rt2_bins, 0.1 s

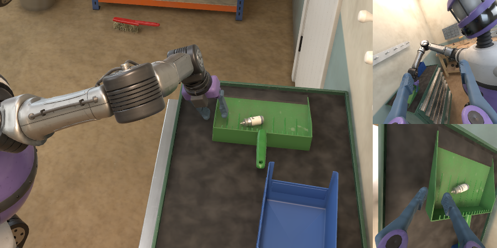R 553 -353 52, 41 -8 -91, 59 -74 33, 32. L 362 112 409, -39 -92 -7, -91 40 -13, 100. Camera -243 -1206 1106, 46 56 -69, 78 -62 2

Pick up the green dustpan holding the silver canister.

0 128 128 124 128 128 128 173 128 128 128 128 128 128 0
